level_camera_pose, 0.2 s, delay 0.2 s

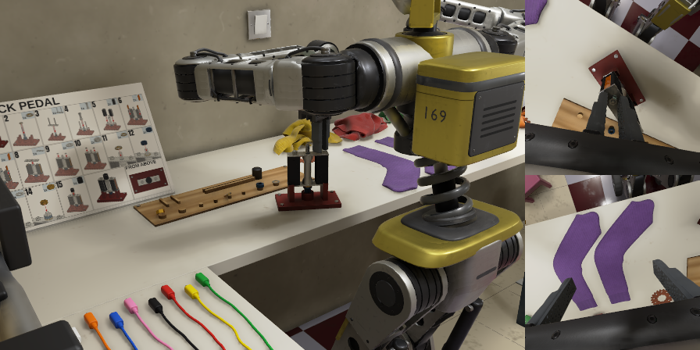R 383 295 1378, 0 100 0, -82 0 -57, 110. L 124 384 1190, 0 100 0, -64 0 -77, 16. Base. Camera 1347, -1 36 93, 100 3 0
R596574595500600500418500443110 L531596547500600500436500423016 B500500500

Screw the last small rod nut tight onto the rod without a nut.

L531596547500600500443500418000
